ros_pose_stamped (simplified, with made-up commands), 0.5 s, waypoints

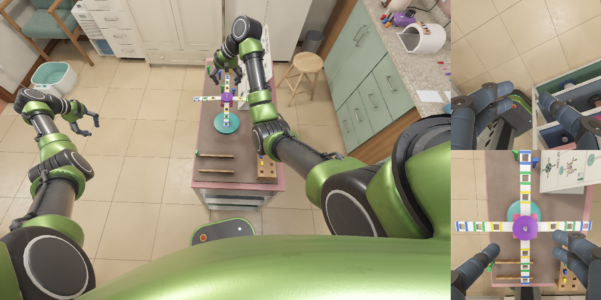R 697 -153 342, 10 -6 -99, -15 -99 4, 65, tips 0 -42 145, 12 41 147, -12 41 147. L 680 479 209, -7 0 -100, 68 -73 -5, 31, tips 0 25 145, 12 -24 147, -12 -24 147. Base. Camera 97 -13 934, 43 -10 -90, -22 -98 0
right_pose: {position: {x: 0.6967, y: -0.1529, z: 0.3416}, orientation: {x: 0.996, y: -0.073, z: 0.052, w: 0.024}}
right_gripper: {position: 0.0653}
right_thumb: {thumb_x: 0.0000, thumb_y: -0.0415, thumb_z: 0.1450}
right_index: {index_x: 0.0115, index_y: 0.0409, index_z: 0.1467}
right_middle: {middle_x: -0.0115, middle_y: 0.0408, middle_z: 0.1467}
left_pose: {position: {x: 0.6795, y: 0.4792, z: 0.2091}, orientation: {x: -0.929, y: -0.369, z: 0.034, w: 0.012}}
left_gripper: {position: 0.0311}
left_thumb: {thumb_x: 0.0000, thumb_y: 0.0246, thumb_z: 0.1453}
left_index: {index_x: 0.0115, index_y: -0.0236, index_z: 0.1466}
left_middle: {middle_x: -0.0115, middle_y: -0.0236, middle_z: 0.1466}
base: {forward: 0.0000, left: 0.0000, turn_left: 0.000}

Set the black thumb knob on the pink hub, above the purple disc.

right_pose: {position: {x: 0.6970, y: -0.1527, z: 0.3415}, orientation: {x: 0.996, y: -0.073, z: 0.052, w: 0.025}}
right_gripper: {position: 0.0658}
right_thumb: {thumb_x: 0.0000, thumb_y: -0.0423, thumb_z: 0.1451}
right_index: {index_x: 0.0115, index_y: 0.0415, index_z: 0.1466}
right_middle: {middle_x: -0.0115, middle_y: 0.0414, middle_z: 0.1467}
left_pose: {position: {x: 0.6797, y: 0.4793, z: 0.2089}, orientation: {x: -0.929, y: -0.369, z: 0.034, w: 0.011}}
left_thumb: {thumb_x: 0.0000, thumb_y: 0.0239, thumb_z: 0.1456}
left_index: {index_x: 0.0115, index_y: -0.0229, index_z: 0.1469}
left_middle: {middle_x: -0.0115, middle_y: -0.0229, middle_z: 0.1469}
base: {forward: 0.0042, left: 0.0422, turn_left: -0.075}
